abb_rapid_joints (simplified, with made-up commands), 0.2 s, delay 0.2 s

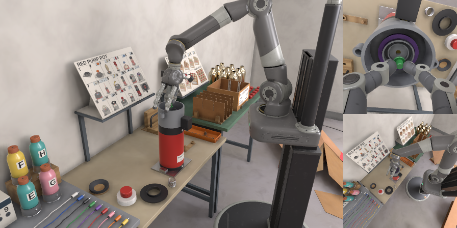R joints 32 14 39 112 -26 61 -82, 552 25 382, 10 3 -99, 23 97 5, 9, tips 0 -18 176, 30 115 164, 0 15 178, -30 116 164. Torso joints 781. Base. Camera 286 1308 930, 18 -89 -42, -98 -20 -1
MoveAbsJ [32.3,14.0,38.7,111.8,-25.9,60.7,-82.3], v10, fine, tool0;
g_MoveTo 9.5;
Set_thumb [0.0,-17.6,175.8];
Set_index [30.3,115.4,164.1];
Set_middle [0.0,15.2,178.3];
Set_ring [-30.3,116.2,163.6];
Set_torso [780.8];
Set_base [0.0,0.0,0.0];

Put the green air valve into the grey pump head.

MoveAbsJ [32.6,15.1,39.1,112.9,-26.1,58.2,-81.0], v30, fine, tool0;
g_MoveTo 0.0;
Set_thumb [0.0,-15.7,175.0];
Set_index [30.3,115.5,164.0];
Set_middle [0.0,11.7,176.4];
Set_ring [-30.3,115.9,163.8];
